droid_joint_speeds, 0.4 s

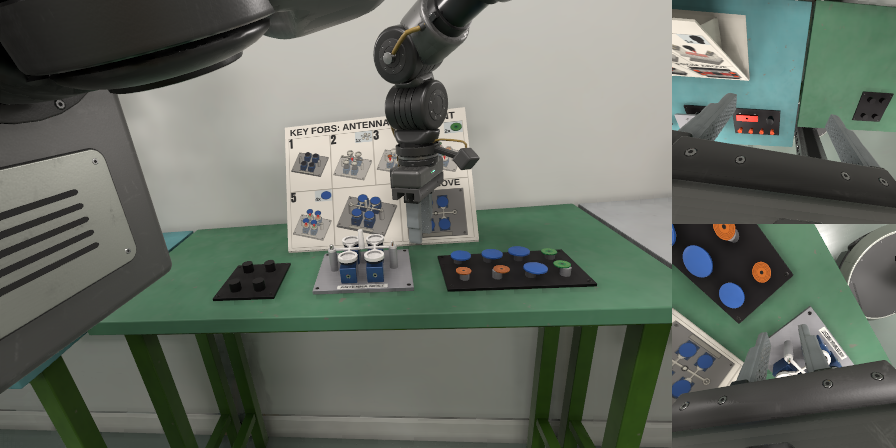R joints 105 39 -125 100 -63 8 77, 525 -326 94, 0 0 -100, -95 30 0, 35. L joints 134 32 -136 81 -79 39 127, 564 386 345, 0 0 -100, 0 -100 0, 110. Torso joints 780. Base. Camera -61 -374 348, 88 30 -36, 28 -95 -12

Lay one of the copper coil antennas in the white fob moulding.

[-0.09, 0.18, 0.02, -0.06, -0.02, -0.08, -0.94, 0.68, 0.00, 0.00, 0.00, 0.00, 0.00, -0.01, 0.00, 0.00, 0.003, 0.000, 0.000, 0.000]
